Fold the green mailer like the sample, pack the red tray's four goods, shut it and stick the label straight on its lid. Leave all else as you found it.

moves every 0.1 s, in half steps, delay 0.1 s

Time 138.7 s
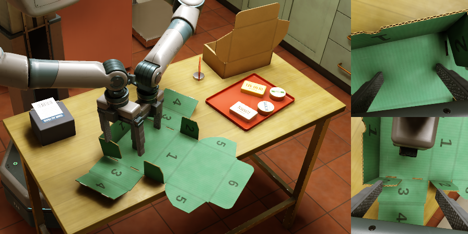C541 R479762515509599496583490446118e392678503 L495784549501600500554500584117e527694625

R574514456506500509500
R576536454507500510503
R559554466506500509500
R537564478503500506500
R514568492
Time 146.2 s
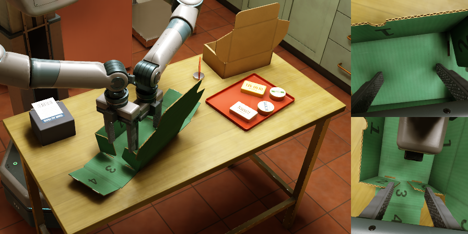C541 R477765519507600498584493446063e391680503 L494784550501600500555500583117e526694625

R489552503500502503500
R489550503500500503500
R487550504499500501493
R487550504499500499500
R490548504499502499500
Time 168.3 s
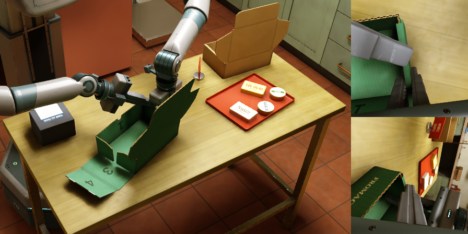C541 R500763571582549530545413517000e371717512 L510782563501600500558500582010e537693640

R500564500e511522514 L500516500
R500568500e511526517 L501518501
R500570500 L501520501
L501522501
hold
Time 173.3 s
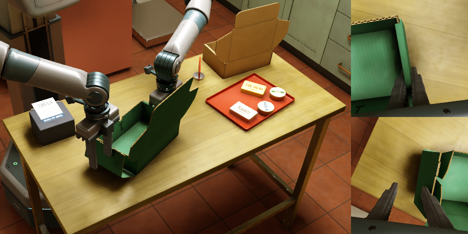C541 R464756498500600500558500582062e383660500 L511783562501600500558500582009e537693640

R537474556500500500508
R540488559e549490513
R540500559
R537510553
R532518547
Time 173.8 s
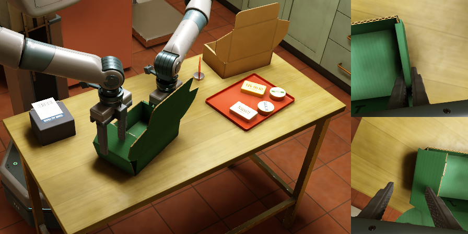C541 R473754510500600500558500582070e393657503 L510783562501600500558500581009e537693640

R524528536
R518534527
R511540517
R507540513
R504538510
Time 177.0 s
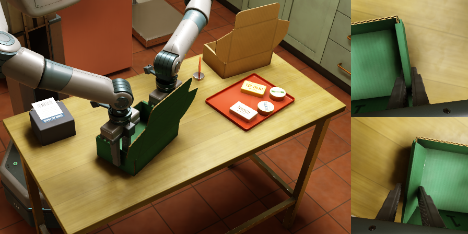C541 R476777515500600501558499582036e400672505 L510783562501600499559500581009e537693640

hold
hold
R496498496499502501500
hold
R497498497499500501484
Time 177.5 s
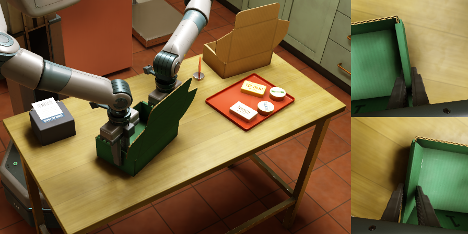C541 R476777515501600501558498581026e399672505 L510783561501600499559500581009e537693640

hold
hold
hold
R500496503500500500494
R500496503500500500494
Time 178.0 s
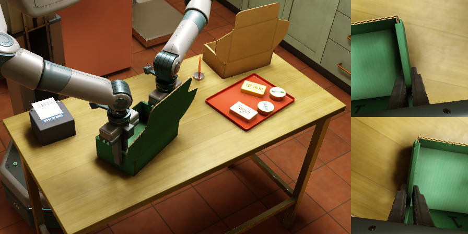C541 R476777514500600501558499581009e399672505 L510783562501600499559500581009e537693640

hold
hold
hold
hold
hold
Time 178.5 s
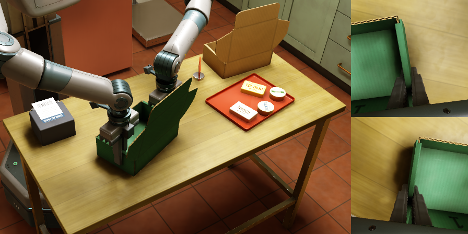C541 R476777514500600500558500581009e400672505 L510783562501600499559500581009e537693640

L500498503500500500500
hold
hold
L499498501
hold
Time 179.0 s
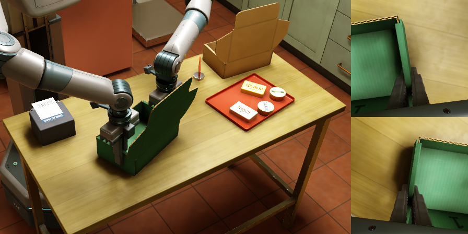C541 R476777514500600500558500581009e400672505 L510783562501600499559500581009e537693640

L499498501
hold
hold
hold
L499498501500500500514
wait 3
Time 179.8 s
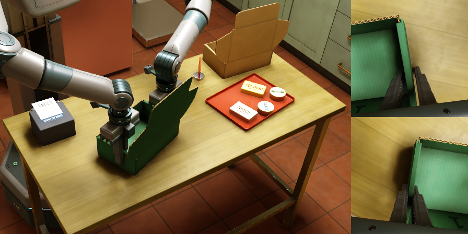C541 R476777514500600500558500581009e400672505 L510783562501600499559500581023e537693640

L499480504
L499448504501500501500
L497418503
L499400501
L492398500497498503497e514446503
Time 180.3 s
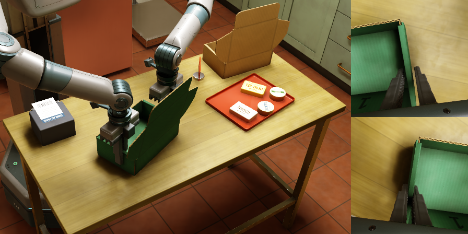C541 R476777514500600501558499581009e399672505 L510771562500600500559500581023e539687641

L483402497490494504500
L470424492482488507497
L459452489473484509500
L451476487466480511497
L446488485464480512500
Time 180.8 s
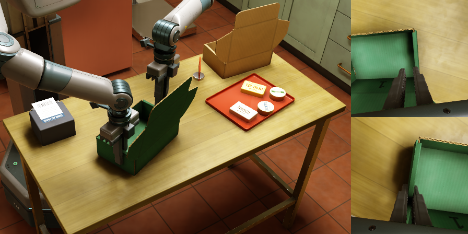C541 R476777514500600501558499581009e399672505 L504756560496599484551515585014e543682647

L442490484463480514497
L444490482463480514500
L444492479462478512497
L444492477462478512500
L441492471463478514497e490558518
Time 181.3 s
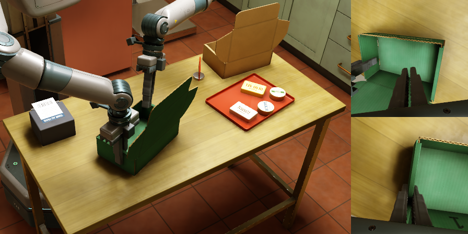C541 R476777514500600501558499581009e399672505 L492755555493590456534543583006e544692655

L441492465463480514500e483564511
L438494451462480512500e473574498
L436498437462480512500e458586482
L432502418462478512500e443596467
L432506404464480512500e430598454
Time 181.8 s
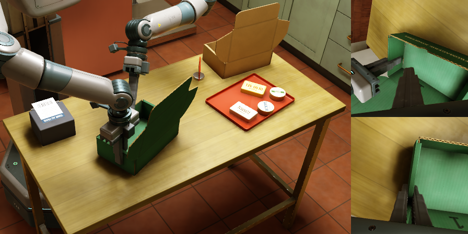C541 R476777514500600501558500581009e399672505 L478754543494573432516568572000e537708654

L432508396466480511500e417600446
L435510393466480511500e409598446
L445520409472484508500e414586458
L461534440480490505500e434568478
L482542470489494503500e458548497
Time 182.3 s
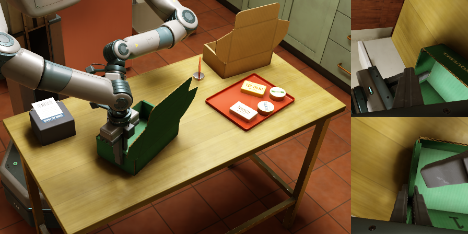C541 R476777514500600501558499581009e399672505 L465758522498556417502583556000e520728644

L494538491
R500500503 L500530500
R501502504 L500528503
R501506504 L500536503501500499500
R501510504 L500544503
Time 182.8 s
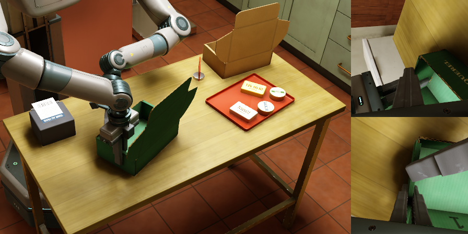C541 R476777514500600500558500581009e400672505 L465763521499552415501585552000e516733645

R501514504 L500552503
R501518504 L500560503e492510500
R501522504 L499564501
R501526504
R501528504
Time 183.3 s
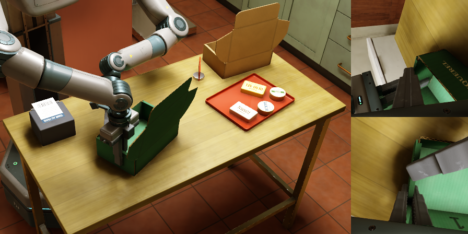C541 R476778514500600500558500582010e400674506 L465763521500548412502588548000e515735647

R500530503
R500534503
R500536503
R500538503
R500538503
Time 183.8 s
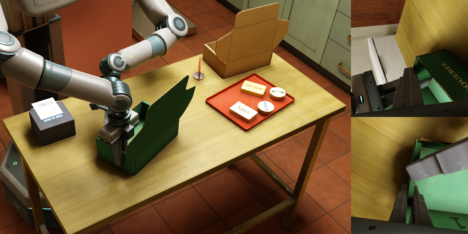C541 R476779514501600500558500581010e400674506 L465764521500548412502588548000e515735647

hold
hold
hold
R499528504501500501495 L501522504
R499524504 L506486509518502502500e526460478
R499520504 L517458526525506498500e551426475
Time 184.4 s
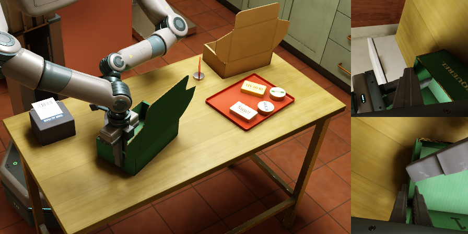C541 R476779514501600499558500581009e400674506 L465763521500549413501587549000e516734646

R499514504 L529440547530512493500e574396481
R497510503 L546446570538520488500e589370491
R497506506 L558472589550528485500e591360501
L565490599555532482500e583356508
L568494601555532482500e568364510
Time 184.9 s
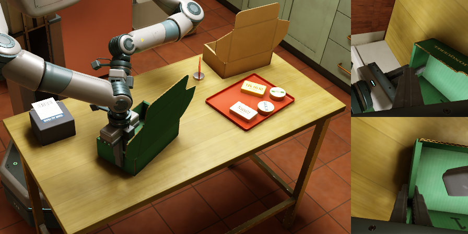C541 R476779514501600500558500581009e400673505 L474755533495571430514570570000e533709645

R496506504 L569500600555532482500e551378506
L572504597558532482500e537392501
L575508589558532482500e523406489
L577512582558532482500
L577516576558532482500
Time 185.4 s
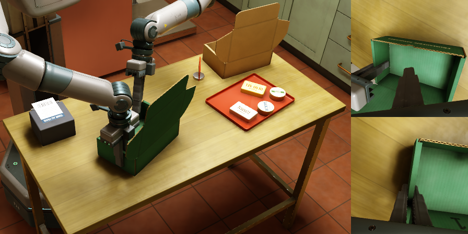C541 R476779514501600500558500581009e400673505 L489756553493594466540534585000e542686646

L574518570555532482500
L559528555543524486500
L538538536528516492500
L518538519
L506532509
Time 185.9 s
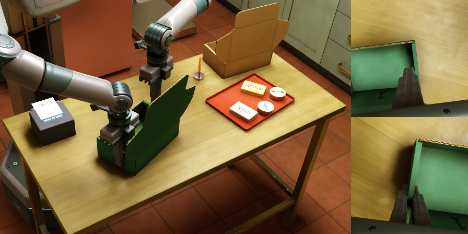C541 R476779514501600500558500581009e400673505 L502763565499600498558502582000e540682641

L501524504
L500522503
L500528503
L500534503e494514494
L500542503
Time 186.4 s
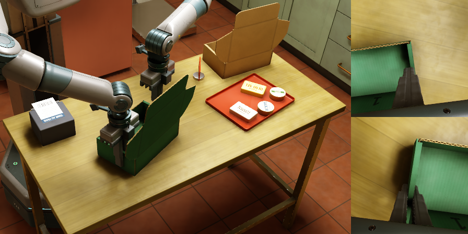C541 R476779514501600500558500581009e400674505 L503765565500600499558501581000e540683640

L501548504
hold
L501548504
hold
hold
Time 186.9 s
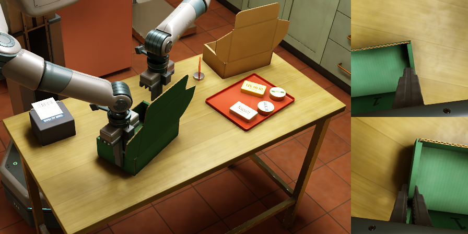C541 R476779514501600500558500581009e400674506 L502766565501600500559500581000e539683640

R497504503 L501510504
R497502503 L501472504499502501507
R497500503 L508436511499508501500
R494498500 L515408524496518501508
R493494504 L525416540493534501500
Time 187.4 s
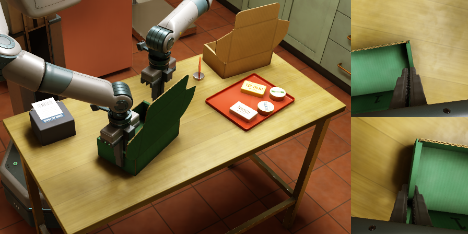C541 R477779514501600500558499582009e399673505 L504758566500600499562501578011e542678643

R494490506 L535444556491550503508e534466573
R499486504 L544468563490558501500e534476584
R501484504 L549476564490562501508
R501484507500502500500 L550480566493562501500
R501484513500506500500 L547480566493562501507
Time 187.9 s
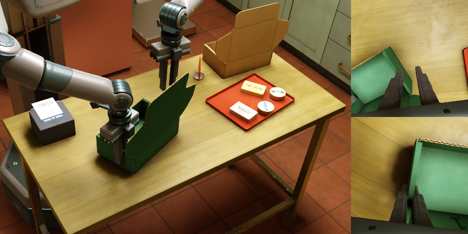C541 R476777515500600500558500581009e399672505 L514749579497600493589506546027e549672662

R503488520501508499500 L547480566491562503500
R504492527501510499500 L547480566490562501508
R504496533501512499500 L547480566490562501500
R505498534500512500500 L546480564490562501508
R505498534500512500500 L546478564493562501500e504488579
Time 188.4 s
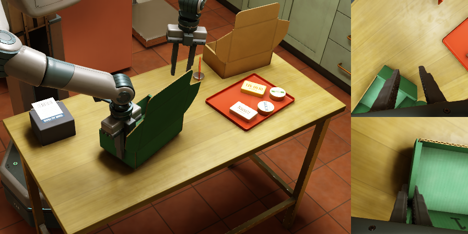C541 R477775520500600500565500576009e401671506 L524744593491599488600509499050e553671683

R505498531501512499500 L543480561493558501500e502486574
R505498531501514499500 L529486544494540500500
R504498530501512499500 L514492523497520500500
R502500523
R500500511 L497498500
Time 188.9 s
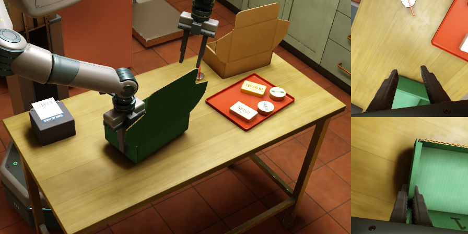C541 R479775527501600500571499570009e404671507 L531742602487598487596509472050e553669694

hold
R497498500501502499500
hold
hold
R497498500500500500500
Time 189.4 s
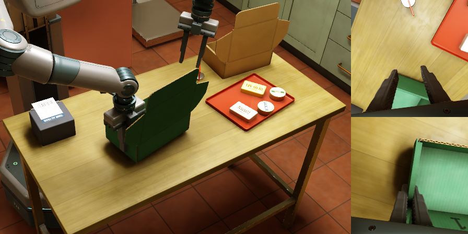C541 R479775527501600501572499570009e403671507 L531742602487598488596509472050e553669694

hold
R499498501
L497498503
hold
hold
hold
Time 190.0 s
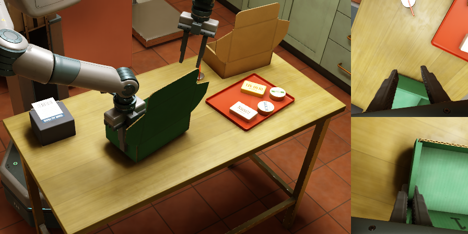C541 R479775527500600501572499570009e404671507 L531742602487598488596509472050e553669694

hold
B499506496
B498516489
L499498504 B498528480
B497539474
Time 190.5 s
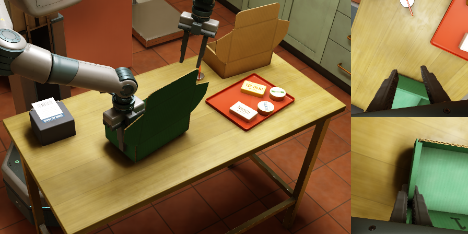C541 R478776528501600501574499567009e403671511 L532741602487599488595509469050e558669694

B496549468
B495556462
B496561458
B496563456
B496564456
